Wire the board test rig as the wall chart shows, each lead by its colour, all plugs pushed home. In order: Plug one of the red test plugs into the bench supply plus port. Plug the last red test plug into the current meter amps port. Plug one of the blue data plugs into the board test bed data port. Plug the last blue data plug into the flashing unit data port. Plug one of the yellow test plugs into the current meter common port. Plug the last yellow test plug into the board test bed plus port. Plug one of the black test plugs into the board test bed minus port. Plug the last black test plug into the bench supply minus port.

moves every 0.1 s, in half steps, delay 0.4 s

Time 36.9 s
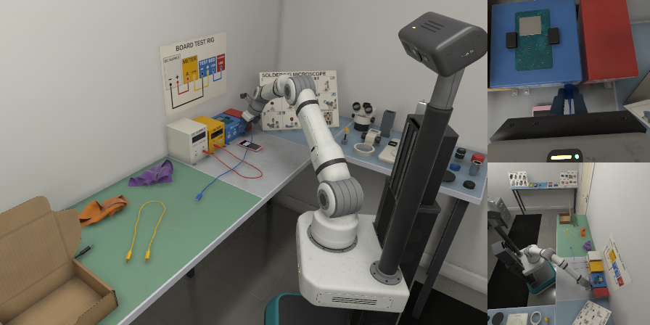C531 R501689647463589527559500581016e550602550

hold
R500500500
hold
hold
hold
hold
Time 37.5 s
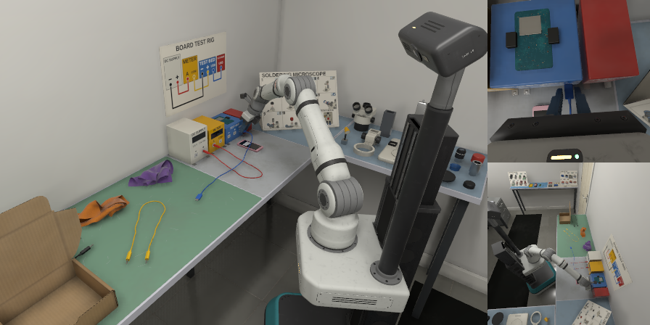C531 R501689647464589526559500581027e550602550

R505492495500498500476
R510482490500498500490
R515468485500498500500
R515462474500496500508
R507460454500486500500
R493466431500474500505
R475480406500462500500
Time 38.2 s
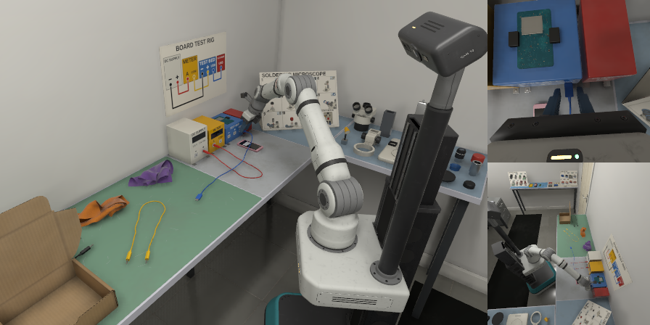C531 R502687646464590526558500581027e551601549

R460494387500452500500
R450500377498444500500
R448502374498442500500
R449502372498442500500
R449502370500442500500
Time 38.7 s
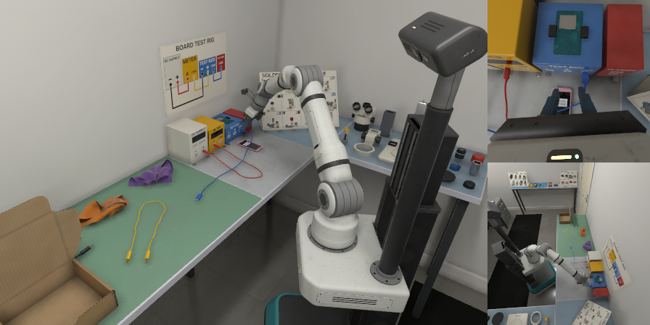C531 R502679631460589519543500590037e553589540

R449502370500442500500
R451504371498442500500
R451504373498442500500
R451502373498442500500
R453502371498442500500
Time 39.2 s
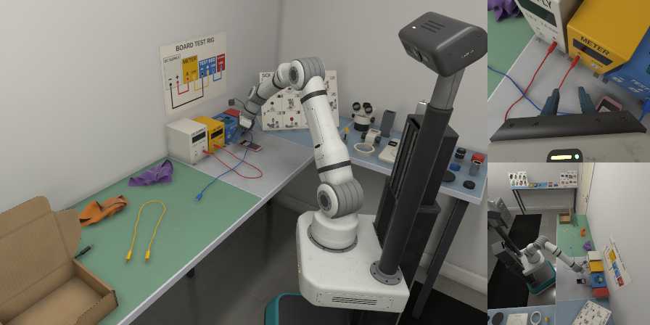C531 R489679598455589497492499600037e550580527

R453502373500442500500
R453504373500442500500
R454506375498442500500
R457512380498446500500
R461518391498450500500
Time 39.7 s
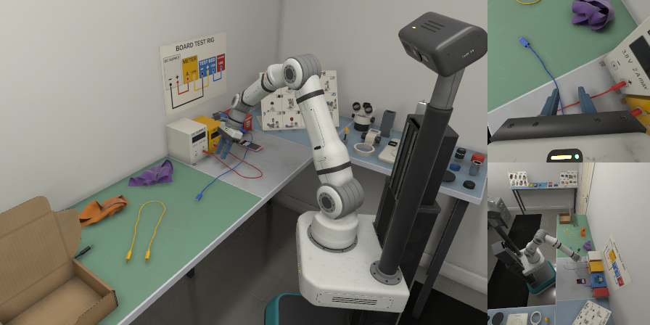C531 R476680563464590475442500582037e543576516

R468524411500462500500
R477530437500474500500
R489526463498486500500
R495520483498494500500
hold
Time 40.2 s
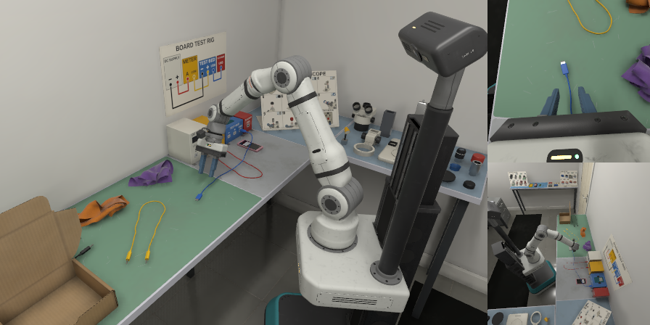C531 R464683531481590460410500543037e534576507

hold
R500500502
hold
R500502500500500500495
R497512493
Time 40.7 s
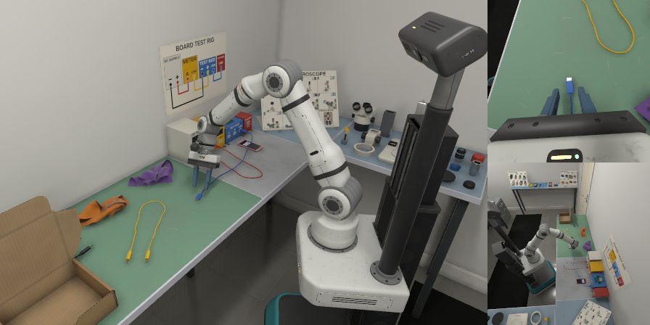C531 R461688521487590457405501531037e528578505

R496524489500498500491
R494532489
R496534491
R499528496
R500518500
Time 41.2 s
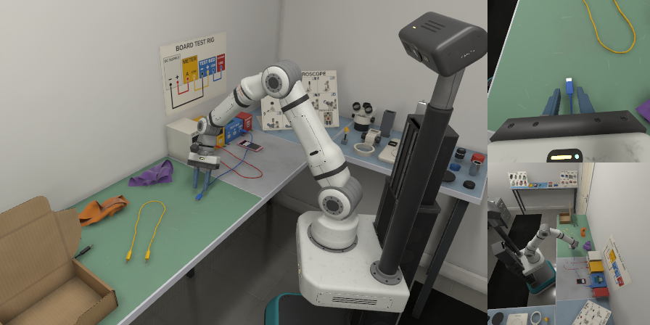C531 R461690520487589457405501531028e528578505

R500508500
R500504498500500500472
R500504498500500500500
hold
hold
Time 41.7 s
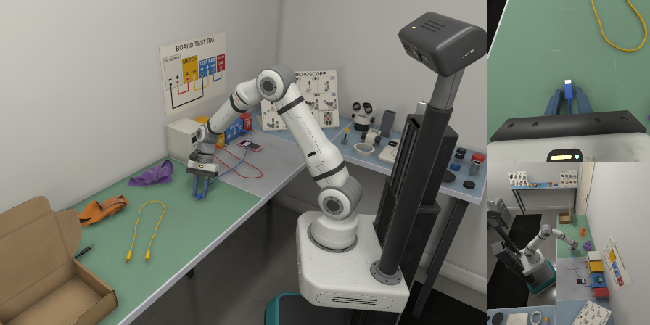C531 R460697519487589457405500530028e524581507

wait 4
R500496500
R502486502500502500500
R506466513500508500500
R513448529500514500500
R523440551500524500500
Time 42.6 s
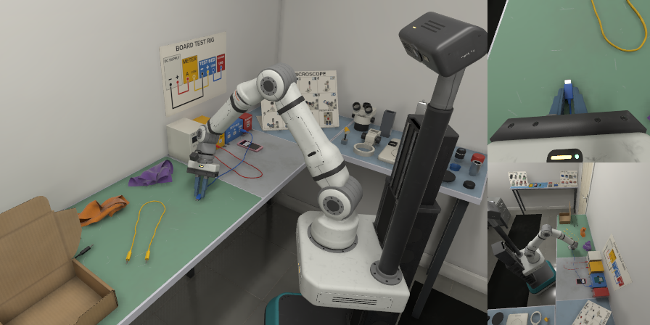C531 R460697519487590457405500530016e524581507

R531442573500534500500
R542456591500542500500
R547474605500546500500
R550488611500546500500
R552496616500546500500
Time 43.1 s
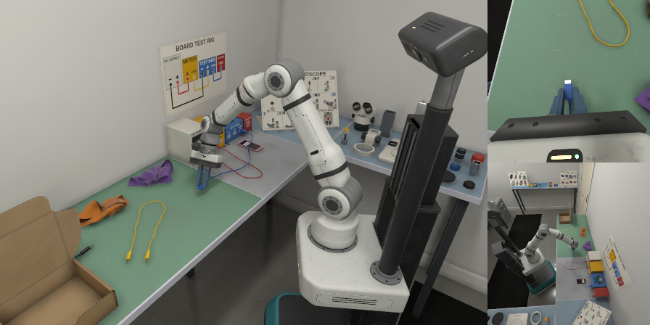C531 R463687525482590459408500540016e531577506

R553500616502546500500
R555500616502548498500
R555500616500548498500
R553500618500546500500
R555502618502546500500
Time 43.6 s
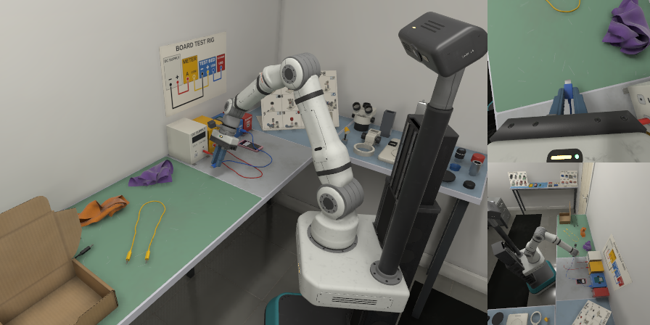C531 R475680553467589469432500574016e543574513

R555500618502548498500
R555500618500548498500
R555500618500546500500
R557500619502546500500
R557500619502548500500
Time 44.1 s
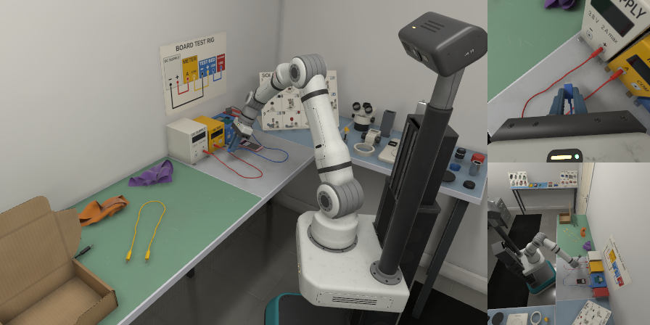C531 R490681585457589486470500595016e550577523

R557500619502548500500
R557502617500548500500
R556502614500546500500
R550504611502544498500
R536510598502536498500
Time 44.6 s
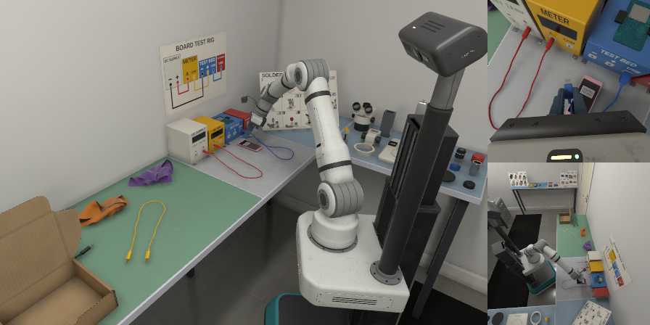C531 R505680616456590505513501599016e556584535

R519518583502528500500
R499526559502518500500
R487530538500510500500
R482524521
R486516512
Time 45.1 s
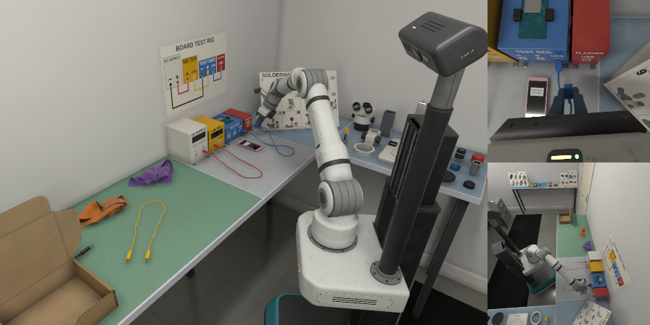C531 R518681644461590521549500587016e560596548

hold
hold
R498500500
hold
hold
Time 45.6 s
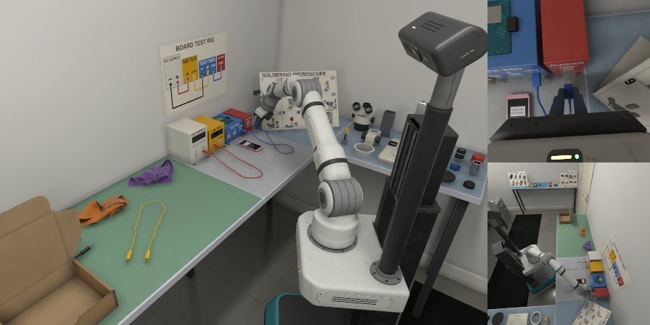C531 R517688656464590526559501581016e558607555

R497502504
R494504509
R490504512
R487504514
R486502512502500500500
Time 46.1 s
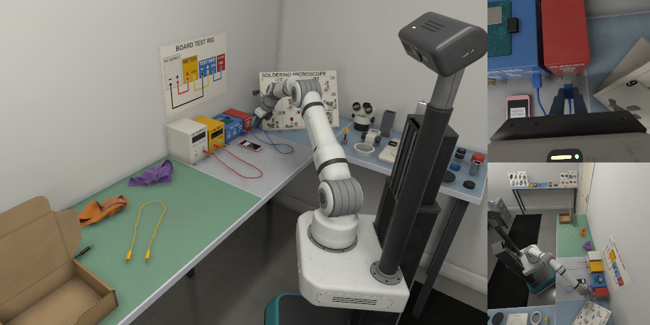C531 R516688656464590526559500581016e557607555

R486502510
R490498508
R493500507
hold
hold
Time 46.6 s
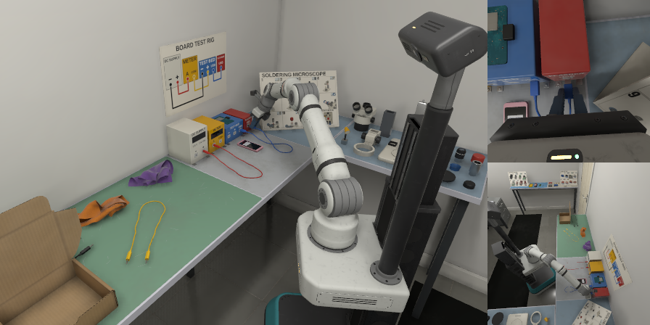C531 R513689659464590526559500581016e556611557

hold
R493500507
R488500510
R484502511
R481502513
hold
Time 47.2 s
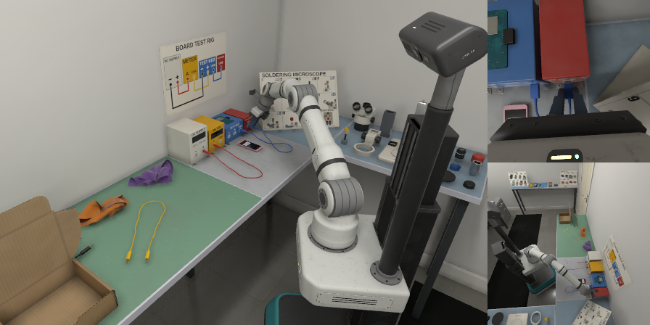C531 R513689660464590526559500581016e555613558

hold
R495502503
R502502498
R505502497
hold
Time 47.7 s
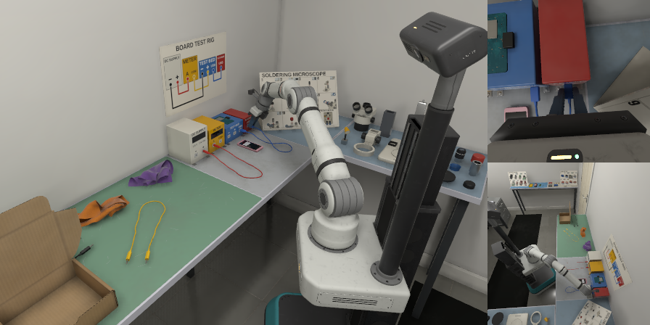C531 R511689661465590525559500581016e554615559

hold
R502500498498500498517
R500500500
hold
hold
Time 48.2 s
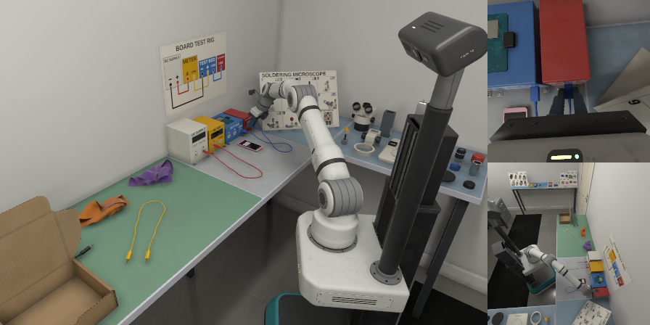C531 R511689661464589527559500581016e555613558

hold
hold
hold
hold
R505492497500500500475
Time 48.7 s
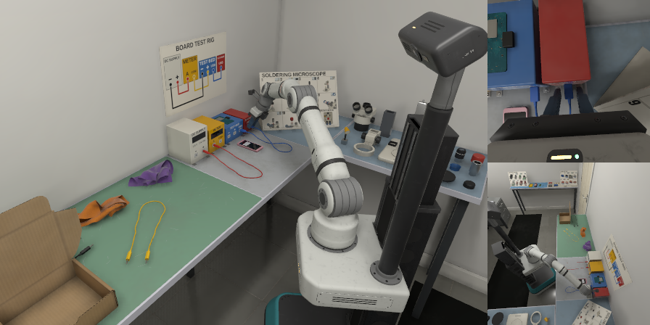C531 R511689661464590526559500581030e554613558

R512482492500500500487
R515468483500498502500
R515462474500496500500
R507460454500490500510
R490466433500482500512
R472478409500474500500
R457490392498468500500
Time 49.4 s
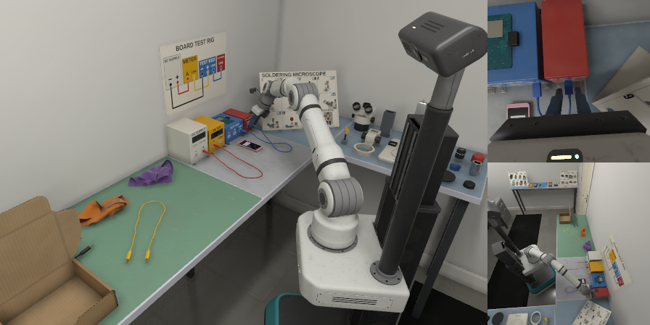C531 R513685659464590526558500581020e556610557

R449498381498464500500
R444500376500462500500
R444502376500460500500
R444502376498460500500
R444502376498460500500
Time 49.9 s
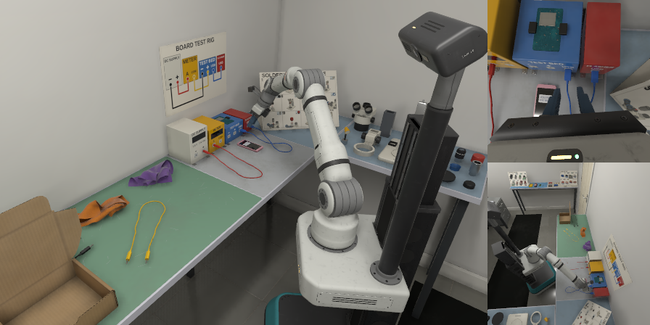C531 R509678639460589519543500590032e556593544

R444500376498462500500
R446500376498462500500
R446502376500460500500
R444502374500460500500
R444500376498460500500
